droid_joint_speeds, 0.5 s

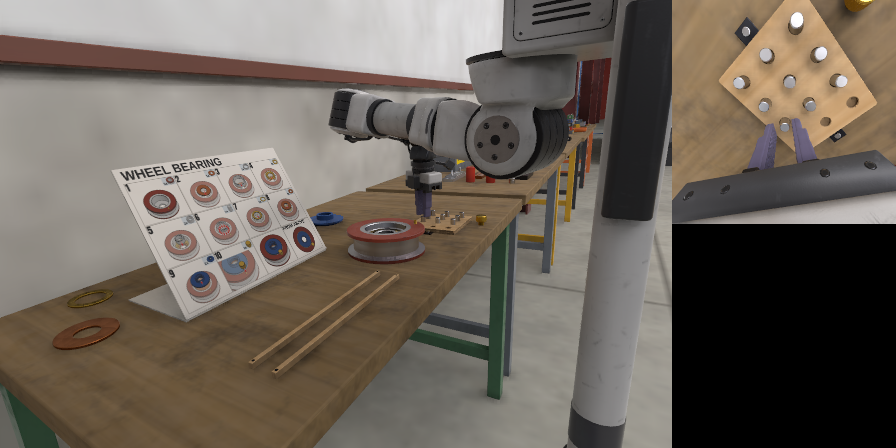R joints 14 99 103 84 80 77 23, 575 -482 42, 1 -2 -100, -87 49 -2, 23. Torso joints 624. Base. Camera 127 597 324, 56 -79 -25, -82 -56 -7

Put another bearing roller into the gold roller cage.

[0.01, -0.02, 0.01, 0.00, 0.01, -0.01, 0.01, 0.91, 0.000, 0.000, 0.000, 0.000]
